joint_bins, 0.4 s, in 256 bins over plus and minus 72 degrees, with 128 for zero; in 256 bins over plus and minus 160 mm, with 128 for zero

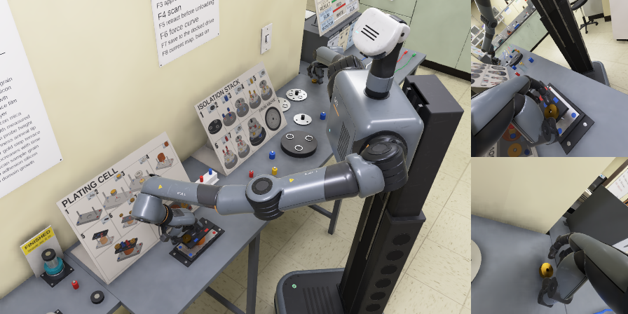R joints -34 54 45 38 73 -37 -10, -41 -889 14, 1 0 -100, 25 -97 0, 24, tips 17 19 108, 26 74 109, 6 44 75, -13 40 67. L joints 72 18 -72 35 113 -94 -120, 590 85 63, 0 0 -100, 84 54 0, 14, tips 18 -25 108, 26 -66 110, 6 -45 64, -14 -43 57. Torso joints 754. Base. Camera 505 948 1167, -6 -74 -67, -100 8 0

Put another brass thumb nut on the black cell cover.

134 131 126 117 133 130 120 62 128 128 128 128 128 128 128 128 128 128 128 128 128 150 123 159 140 144 160 63 128 133 128 129 121 128 128 129 134 128 129 133 128 128 128 128
